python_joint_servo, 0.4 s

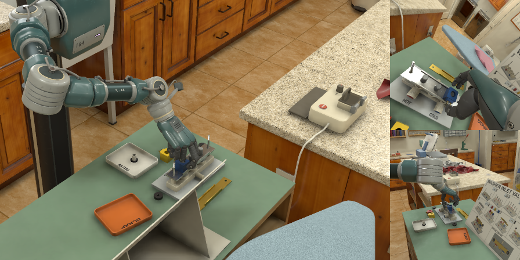R joints 93 38 -112 114 44 -67 92, 535 -57 946, -1 1 -100, 100 -1 -1, 51, tips 15 14 125, 23 79 126, 6 80 125, -10 40 66, -21 39 60. Torso joints 747. Base. Camera 1312 -1154 2045, -45 67 -59, 81 59 5
arm.servo_j([1.616, 0.659, -1.956, 1.985, 0.771, -1.163, 1.607])
arm.gripper.move(0.051)
arm.move_thumb(0.015, 0.014, 0.125)
arm.move_index(0.023, 0.079, 0.126)
arm.move_middle(0.006, 0.080, 0.125)
arm.move_ring(-0.010, 0.040, 0.066)
arm.move_little(-0.021, 0.039, 0.060)
torso.move(0.747)
base.move(0.000, 0.000, 0.000)

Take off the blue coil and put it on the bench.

arm.servo_j([1.597, 0.656, -1.961, 1.980, 0.746, -1.158, 1.617])
arm.move_thumb(0.015, 0.015, 0.125)
arm.move_index(0.023, 0.078, 0.126)
arm.move_middle(0.006, 0.079, 0.125)
